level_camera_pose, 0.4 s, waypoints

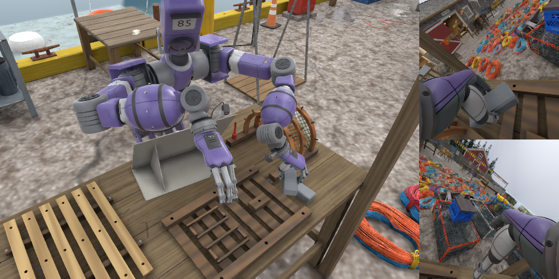R 45 578 512, 8 96 -26, 38 -27 -88, 96, tips 15 -12 123, 21 106 124, 4 106 125, -13 107 122. L 319 829 773, 1 100 5, -99 0 15, 44, tips 15 -17 125, 23 -76 126, 6 -76 125, -10 -43 56. Base. Camera 962, 1 64 77, 100 -2 0
R511644378508596474538473412096t500500500i500500500m500500500r500500500 L580707443501600505401500515044t500500500i500500500m500500500r500500500 B500500500

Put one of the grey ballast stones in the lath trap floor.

L580707443501600505401500515030t502474494i500514497m500513496 B500433498
